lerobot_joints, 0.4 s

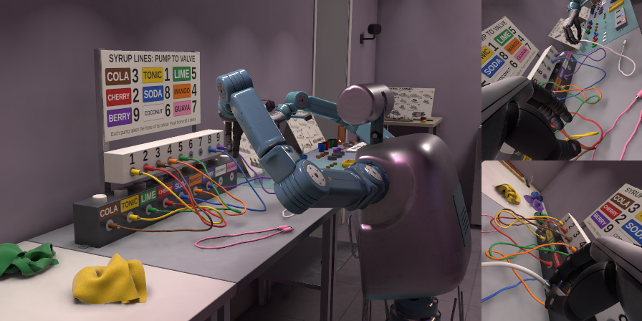R joints 132 51 -90 102 116 -50 -10, 566 -118 223, 20 26 -94, 46 83 33, 10, tips 15 33 124, 24 58 125, 6 58 125. L joints 147 81 -81 95 129 -94 -21, 423 368 289, 9 -17 -98, -58 79 -19, 25, tips 15 -27 124, 24 -67 126, 6 -67 125. Torso joints 152. Base. Camera -227 1633 520, 44 -88 -18, -89 -45 0
{"right_j1.pos": 131.9, "right_j2.pos": 51.2, "right_j3.pos": -90.3, "right_j4.pos": 101.6, "right_j5.pos": 115.8, "right_j6.pos": -49.8, "right_j7.pos": -9.9, "right_grip.pos": 10, "right_thumb_x.pos": 15.1, "right_thumb_y.pos": 33.1, "right_thumb_z.pos": 124.0, "right_index_x.pos": 24.2, "right_index_y.pos": 57.8, "right_index_z.pos": 125.1, "right_middle_x.pos": 6.4, "right_middle_y.pos": 57.8, "right_middle_z.pos": 125.0, "left_j1.pos": 146.5, "left_j2.pos": 80.8, "left_j3.pos": -81.3, "left_j4.pos": 94.9, "left_j5.pos": 129.5, "left_j6.pos": -94.3, "left_j7.pos": -20.7, "left_grip.pos": 26, "left_thumb_x.pos": 15.1, "left_thumb_y.pos": -26.6, "left_thumb_z.pos": 124.5, "left_index_x.pos": 23.5, "left_index_y.pos": -66.7, "left_index_z.pos": 125.6, "left_middle_x.pos": 6.2, "left_middle_y.pos": -66.7, "left_middle_z.pos": 125.3, "t1.pos": 151.8, "forward.pos": 0.0, "left.pos": 0.0, "turn_left.pos": 0.0}

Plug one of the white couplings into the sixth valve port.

{"right_j1.pos": 132.0, "right_j2.pos": 51.4, "right_j3.pos": -90.3, "right_j4.pos": 101.8, "right_j5.pos": 115.9, "right_j6.pos": -49.9, "right_j7.pos": -9.8, "right_grip.pos": 0, "right_thumb_x.pos": 18.2, "right_thumb_y.pos": 60.0, "right_thumb_z.pos": 112.8, "right_index_x.pos": 21.3, "right_index_y.pos": 44.3, "right_index_z.pos": 119.5, "right_middle_x.pos": 5.5, "right_middle_y.pos": 45.4, "right_middle_z.pos": 119.3, "left_j1.pos": 146.6, "left_j2.pos": 80.9, "left_j3.pos": -81.2, "left_j4.pos": 95.0, "left_j5.pos": 129.5, "left_j6.pos": -94.4, "left_j7.pos": -20.6, "left_grip.pos": 26, "left_thumb_x.pos": 15.2, "left_thumb_y.pos": -26.1, "left_thumb_z.pos": 124.7, "left_index_x.pos": 23.5, "left_index_y.pos": -66.7, "left_index_z.pos": 125.7, "left_middle_x.pos": 6.2, "left_middle_y.pos": -66.2, "left_middle_z.pos": 125.5, "t1.pos": 151.8, "forward.pos": 83.3, "left.pos": 50.8, "turn_left.pos": -0.1}
